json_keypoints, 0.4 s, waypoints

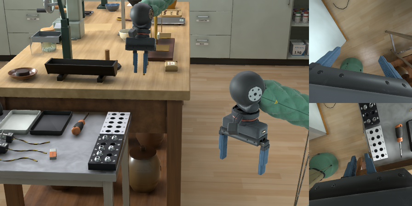R 655 -623 234, 26 20 -95, 59 -80 0, 24. L 887 -10 175, 0 0 -100, 0 -100 0, 110. Camera 1829 566 797, -67 -64 -39, -69 73 -1
{"right": {"points": [624.1, -646.9, 347.8, 642.1, -605.7, 234.4, 668.2, -641.1, 234.2]}, "left": {"points": [886.9, -10.2, 295.1, 886.8, -74.9, 174.9, 886.7, 55.1, 175.3]}}

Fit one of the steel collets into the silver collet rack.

{"right": {"points": [773.4, -590.6, 317.2, 778.3, -557.2, 200.0, 806.9, -590.6, 199.9]}, "left": {"points": [888.0, -11.0, 294.8, 887.7, -75.7, 174.6, 887.7, 54.3, 175.0]}}
